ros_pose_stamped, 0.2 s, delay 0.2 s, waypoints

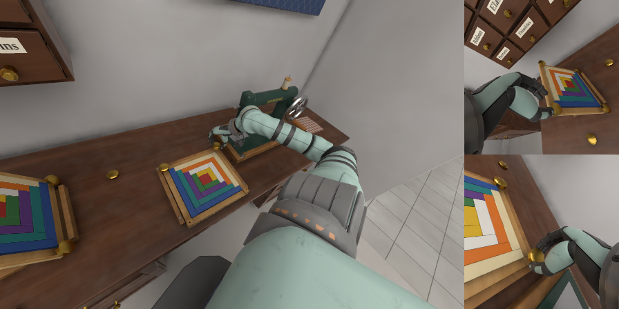R 413 -454 54, 3 1 -100, 98 19 3, 27, tips 13 20 104, 20 60 105, 5 60 105. L 466 130 306, 0 0 -100, -100 0 0, 25, tips 12 -21 104, 20 -59 105, 5 -58 105. Base. Head -54 41. Camera 164 -78 523, 27 -60 -75, -79 -58 18
right_pose: {position: {x: 0.4125, y: -0.4541, z: 0.0541}, orientation: {x: 0.635, y: 0.772, z: 0.015, w: 0.007}}
right_gripper: {position: 0.0271}
right_thumb: {thumb_x: 0.0129, thumb_y: 0.0205, thumb_z: 0.1039}
right_index: {index_x: 0.0198, index_y: 0.0602, index_z: 0.1048}
right_middle: {middle_x: 0.0055, middle_y: 0.0601, middle_z: 0.1046}
left_pose: {position: {x: 0.4661, y: 0.1296, z: 0.3055}, orientation: {x: -0.708, y: 0.706, z: -0.001, w: 0.001}}
left_gripper: {position: 0.0250}
left_thumb: {thumb_x: 0.0123, thumb_y: -0.0206, thumb_z: 0.1040}
left_index: {index_x: 0.0204, index_y: -0.0586, index_z: 0.1053}
left_middle: {middle_x: 0.0052, middle_y: -0.0580, middle_z: 0.1048}
base: {forward: 0.0000, left: 0.0000, turn_left: 0.000}
head: {pan: -0.949, tilt: 0.722}

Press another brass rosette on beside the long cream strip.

right_pose: {position: {x: 0.4128, y: -0.4538, z: 0.0460}, orientation: {x: 0.639, y: 0.769, z: 0.021, w: 0.012}}
right_gripper: {position: 0.0128}
right_thumb: {thumb_x: 0.0136, thumb_y: 0.0335, thumb_z: 0.1004}
right_index: {index_x: 0.0189, index_y: 0.0546, index_z: 0.1036}
right_middle: {middle_x: 0.0054, middle_y: 0.0538, middle_z: 0.1025}
left_pose: {position: {x: 0.4661, y: 0.1297, z: 0.3058}, orientation: {x: -0.708, y: 0.706, z: 0.001, w: 0.004}}
left_thumb: {thumb_x: 0.0115, thumb_y: -0.0204, thumb_z: 0.1041}
left_index: {index_x: 0.0203, index_y: -0.0586, index_z: 0.1053}
base: {forward: -0.0002, left: -0.0001, turn_left: 0.000}
